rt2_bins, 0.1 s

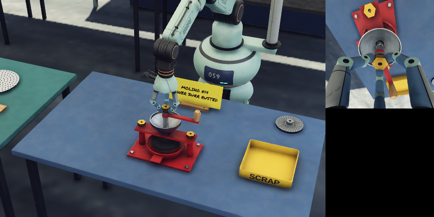R 625 -67 1000, -1 0 -100, -70 72 0, 26, tips 0 -21 145, 18 10 146, -18 10 146. Base. Camera 2041 475 2047, -77 -30 -57, -36 93 0

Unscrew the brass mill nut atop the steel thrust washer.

0 128 128 128 128 128 121 234 128 119 133 139 135 137 116 133 136 128 128 128
